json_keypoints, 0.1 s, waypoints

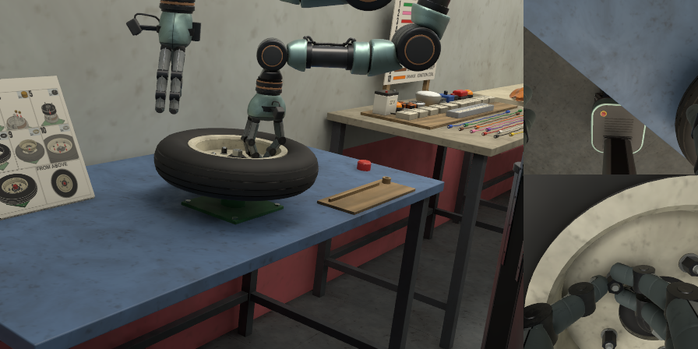R 459 -253 135, 0 0 -100, 92 40 0, 2, tips 0 -10 145, 12 8 146, -12 11 146. L 637 91 314, 0 0 -100, 0 -100 0, 126, tips 0 75 145, 12 -74 147, -12 -74 147. Base. Camera 506 1303 528, -3 -96 -27, -100 1 9
{"right": {"points": [459.5, -253.6, 255.4, 449.2, -257.9, 135.4, 469.7, -249.1, 135.4], "thumb": [0.0, -10.2, 145.1], "index": [11.5, 7.9, 146.1], "middle": [-11.5, 10.6, 146.3]}, "left": {"points": [637.5, 90.6, 434.5, 637.3, 17.6, 314.4, 637.1, 163.7, 314.5], "thumb": [0.0, 75.1, 145.4], "index": [11.5, -74.1, 146.5], "middle": [-11.5, -74.1, 146.5]}, "base": [0.0, 0.0, 0.000]}

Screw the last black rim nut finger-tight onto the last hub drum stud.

{"right": {"points": [461.0, -251.4, 255.2, 451.9, -246.5, 135.3, 469.2, -256.5, 135.2], "thumb": [0.0, -7.4, 143.6], "index": [11.5, 9.3, 146.4], "middle": [-11.5, 9.1, 145.3]}, "left": {"points": [637.1, 89.7, 434.7, 637.0, 16.8, 314.6, 636.9, 162.9, 314.7]}, "base": [0.6, 0.7, 0.000]}
